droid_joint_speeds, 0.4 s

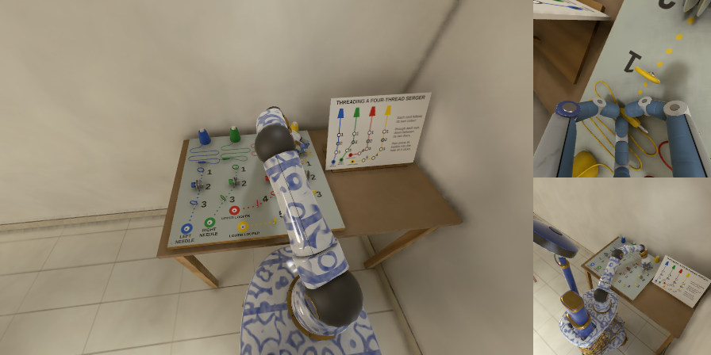R joints -19 58 -29 67 -8 61 -83, 648 -90 786, 0 -53 -85, 1 85 -53, 10, tips 0 -13 131, 12 6 132, -12 6 132. Torso joints 411. Base. Head -7 51. Camera 15 142 1429, 62 -7 -78, -11 -99 0

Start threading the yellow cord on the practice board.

[0.01, -0.01, 0.00, -0.02, 0.00, 0.02, -0.01, 0.95, 0.000, 0.004, 0.000, 0.000, 0.000, 0.000, 0.000, 0.000, 0.000, 0.000, 0.000, 0.000, 0.000, 0.00, 0.00]
